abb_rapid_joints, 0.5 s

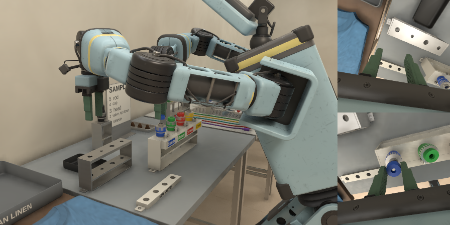R joints 137 2 -101 90 -69 81 -86, 433 69 199, 0 0 -100, -16 -99 0, 28. L joints 131 47 -91 86 99 -100 40, 556 307 246, 0 0 -100, 1 -100 0, 44. Torso joints 405. Base. Camera 42 1107 501, 32 -91 -26, -94 -33 2
T_ROB_R: MoveAbsJ [137.0,1.7,-100.5,90.1,-69.3,80.7,-86.1], vmax, fine, tool0;
T_ROB_R: g_MoveTo 27.9;
T_ROB_L: MoveAbsJ [131.2,47.1,-91.4,85.9,99.1,-99.9,39.9], vmax, fine, tool0;
T_ROB_L: g_MoveTo 44.2;
Set_torso [404.9];
Set_base [0.0,0.0,0.0];

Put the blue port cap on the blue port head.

T_ROB_R: MoveAbsJ [135.8,1.3,-103.2,91.1,-70.5,77.6,-85.5], vmax, fine, tool0;
T_ROB_R: g_MoveTo 23.3;
Set_base [-0.1,-0.1,0.0];
